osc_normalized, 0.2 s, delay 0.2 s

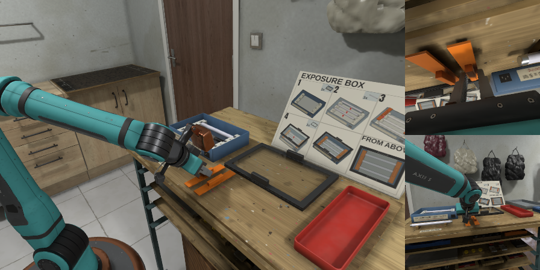R 295 -477 39, 60 -32 -73, 48 88 1, 21. Base. Camera -295 -733 498, 82 35 -46, 37 -93 -6

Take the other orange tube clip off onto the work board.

[0.016, 0.000, 0.127, 0.013, -0.021, -0.136, 0.60, 0.000, 0.000, 0.000]
